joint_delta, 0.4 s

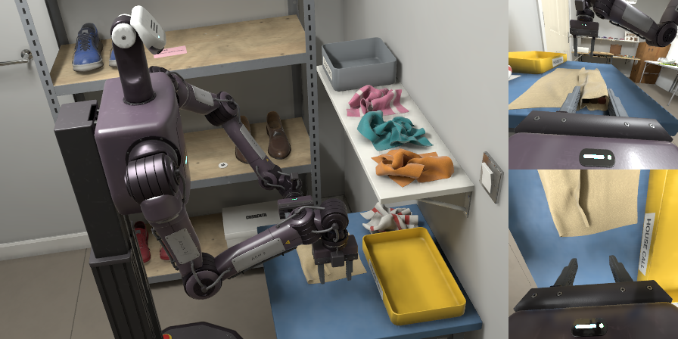R joints 9 4 -9 101 16 -109 84, 483 -208 60, 1 0 -100, 100 -3 1, 60. L joints 45 37 -107 60 33 66 -116, 439 69 12, -1 -100 0, -100 1 0, 48. Torso joints 763. Base. Camera 240 -1318 1207, 4 82 -57, 99 -12 -9

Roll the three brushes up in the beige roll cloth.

L498499501498498501503494 B500500500
